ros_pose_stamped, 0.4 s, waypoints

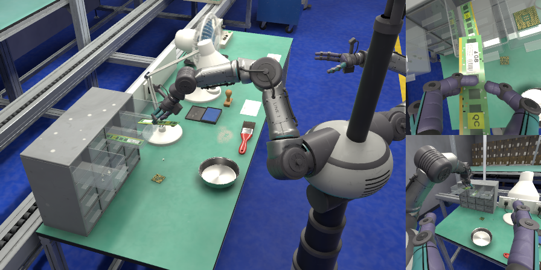R 229 -86 466, 33 94 -7, 94 -33 3, 83, tips 0 -50 96, 8 49 97, -8 49 97. L 365 411 325, 29 46 -84, 45 -84 -30, 15, tips 0 17 85, 8 -1 83, -8 -18 85. Camera -590 749 1022, 71 -37 -60, -46 -89 0
right_pose: {position: {x: 0.2293, y: -0.0864, z: 0.4659}, orientation: {x: -0.591, y: -0.431, z: -0.561, w: 0.387}}
right_gripper: {position: 0.0832}
right_thumb: {thumb_x: 0.0000, thumb_y: -0.0498, thumb_z: 0.0961}
right_index: {index_x: 0.0076, index_y: 0.0490, index_z: 0.0969}
right_middle: {middle_x: -0.0076, middle_y: 0.0490, middle_z: 0.0969}
left_pose: {position: {x: 0.3653, y: 0.4109, z: 0.3252}, orientation: {x: -0.939, y: -0.198, z: -0.195, w: 0.202}}
left_gripper: {position: 0.0153}
left_thumb: {thumb_x: 0.0000, thumb_y: 0.0171, thumb_z: 0.0847}
left_index: {index_x: 0.0076, index_y: -0.0010, index_z: 0.0829}
left_middle: {middle_x: -0.0076, middle_y: -0.0181, middle_z: 0.0855}

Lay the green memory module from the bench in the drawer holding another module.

right_pose: {position: {x: 0.2291, y: -0.0861, z: 0.4660}, orientation: {x: -0.591, y: -0.431, z: -0.562, w: 0.387}}
left_pose: {position: {x: 0.4328, y: 0.4605, z: 0.3259}, orientation: {x: -0.951, y: -0.156, z: -0.188, w: 0.188}}
left_gripper: {position: 0.0002}
left_thumb: {thumb_x: 0.0000, thumb_y: 0.0111, thumb_z: 0.0817}
left_index: {index_x: 0.0076, index_y: -0.0012, index_z: 0.0826}
left_middle: {middle_x: -0.0076, middle_y: -0.0100, middle_z: 0.0819}
